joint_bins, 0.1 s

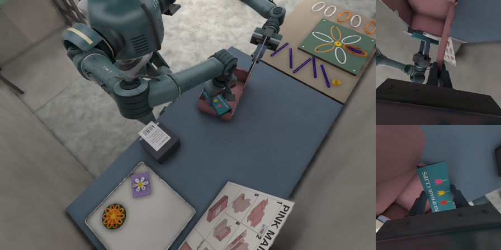R joints 105 16 -107 92 -75 78 -82, 450 -23 122, -1 -1 -100, -44 -90 1, 57. L joints 63 61 -65 88 150 -61 100, 501 188 191, 10 -96 -26, 99 11 -3, 6. Torso joints 320. Base. Camera 614 -436 782, -27 35 -90, 83 56 -4

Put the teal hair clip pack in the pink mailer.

125 112 132 116 128 130 116 129 128 128 128 128 128 128 128 13 128 128 128 128
